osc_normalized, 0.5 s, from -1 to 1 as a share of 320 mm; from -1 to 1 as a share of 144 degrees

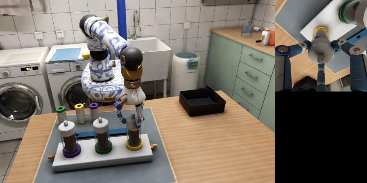R 624 133 1031, 0 0 -100, -94 -35 0, 51, tips 0 -34 146, 29 17 146, -29 17 146. Base. Camera 1278 70 1507, -88 11 -47, 13 99 -2

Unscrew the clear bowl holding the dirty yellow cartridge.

[0.000, -0.003, -0.002, -0.001, 0.001, -0.050, 0.19, 0.000, -0.062, 0.016, 0.066, 0.047, 0.026, -0.068, 0.044, 0.026, 0.000, 0.000, 0.000]
